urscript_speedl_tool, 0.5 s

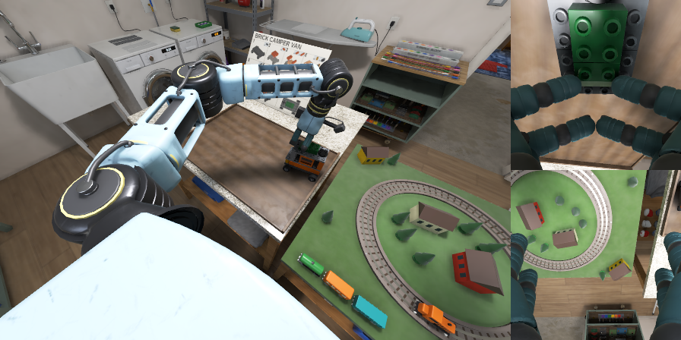R 444 108 194, 0 100 0, -76 0 65, 112, tips 19 -66 131, 19 66 131, -19 66 131, -19 -66 131. L 148 404 421, -14 99 8, -46 1 -89, 20, tips 19 19 108, 19 -18 108, -19 -8 106, -19 8 105. Base. Head 40 53. Camera 1408, 0 80 60, 100 0 0

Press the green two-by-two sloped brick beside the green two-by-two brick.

speedl(in_tool([0.000, 0.001, -0.001, 0.00, 0.00, 0.00]), a=5) # right
rq_move(0) # right
set_thumb([0.000, 0.000, 0.000]) # right
set_index([0.000, 0.000, 0.000]) # right
set_middle([0.000, 0.000, 0.000]) # right
set_ring([0.000, 0.000, 0.000]) # right
speedl(in_tool([-0.016, 0.031, -0.204, 0.00, 0.00, 0.00]), a=5) # left
rq_move(127) # left
set_thumb([0.000, 0.034, 0.024]) # left
set_index([0.000, -0.036, 0.027]) # left
set_middle([0.000, -0.054, 0.028]) # left
set_ring([0.000, 0.053, 0.027]) # left
set_base([0.000, 0.000, 0.000])
set_head([0.00, 0.00])
